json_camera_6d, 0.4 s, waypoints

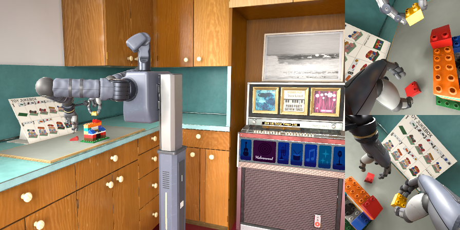R -493 -19 1955, -1 99 13, -99 -3 15, 26, tips 15 26 124, 24 67 126, 6 67 125, -10 43 56, -22 42 51. L -596 92 1872, 1 99 13, 17 12 -98, 53, tips 15 -13 124, 24 -81 126, 6 -81 125, -10 -40 66, -21 -39 59. Base. Camera 413, -1 -99 -13
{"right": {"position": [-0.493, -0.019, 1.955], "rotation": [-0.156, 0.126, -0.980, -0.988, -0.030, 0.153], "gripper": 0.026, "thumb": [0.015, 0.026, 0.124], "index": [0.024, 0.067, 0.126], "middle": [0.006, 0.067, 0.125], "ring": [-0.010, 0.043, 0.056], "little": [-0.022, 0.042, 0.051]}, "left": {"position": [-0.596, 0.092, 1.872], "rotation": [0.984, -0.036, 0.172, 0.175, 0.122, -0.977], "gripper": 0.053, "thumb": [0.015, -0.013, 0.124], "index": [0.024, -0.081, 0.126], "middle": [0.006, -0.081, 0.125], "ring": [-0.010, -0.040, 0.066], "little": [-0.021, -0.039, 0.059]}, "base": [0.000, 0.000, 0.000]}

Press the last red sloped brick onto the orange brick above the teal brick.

{"right": {"position": [-0.489, -0.001, 1.867], "rotation": [-0.418, 0.112, -0.901, -0.908, -0.065, 0.414], "gripper": 0.010, "thumb": [0.018, 0.052, 0.116], "index": [0.022, 0.053, 0.122], "middle": [0.006, 0.055, 0.121], "ring": [-0.010, 0.043, 0.056], "little": [-0.021, 0.042, 0.050]}, "left": {"position": [-0.597, 0.097, 1.872], "rotation": [0.987, -0.029, 0.156, 0.158, 0.132, -0.979], "gripper": 0.053, "thumb": [0.015, -0.013, 0.124], "index": [0.023, -0.081, 0.125], "middle": [0.006, -0.081, 0.125], "ring": [-0.010, -0.040, 0.066], "little": [-0.021, -0.039, 0.060]}, "base": [0.000, 0.000, 0.000]}
